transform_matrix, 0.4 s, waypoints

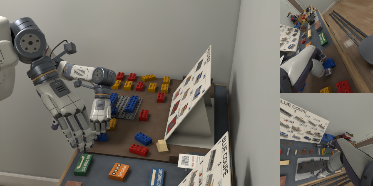R 621 -65 1224, 0 0 -100, 100 0 0, 96, tips 15 -12 123, 21 106 124, 4 106 125, -13 107 122, -28 104 102. L 295 337 891, 0 0 -100, -57 82 0, 15, tips 15 -25 124, 15 -67 125, 6 -44 73, -10 -41 65, -21 -39 58. Base. Camera 1239 -588 1742, -56 70 -45, 77 63 2
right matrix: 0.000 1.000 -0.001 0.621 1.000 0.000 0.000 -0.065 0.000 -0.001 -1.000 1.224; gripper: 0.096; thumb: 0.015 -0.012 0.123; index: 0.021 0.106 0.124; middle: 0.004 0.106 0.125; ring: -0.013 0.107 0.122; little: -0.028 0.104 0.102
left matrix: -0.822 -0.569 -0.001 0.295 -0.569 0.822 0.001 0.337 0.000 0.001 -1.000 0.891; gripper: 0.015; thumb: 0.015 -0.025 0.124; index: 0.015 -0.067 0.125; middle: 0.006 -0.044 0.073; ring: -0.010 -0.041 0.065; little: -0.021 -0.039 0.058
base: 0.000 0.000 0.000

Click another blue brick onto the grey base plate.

right matrix: 0.000 1.000 -0.001 0.621 1.000 0.000 0.000 -0.065 0.000 -0.001 -1.000 1.223
left matrix: -0.822 -0.569 -0.001 0.295 -0.569 0.822 0.001 0.337 0.000 0.001 -1.000 0.900; gripper: 0.001; thumb: 0.016 -0.038 0.121; index: 0.017 -0.055 0.122; middle: 0.006 -0.044 0.067; ring: -0.010 -0.041 0.060; little: -0.020 -0.040 0.055
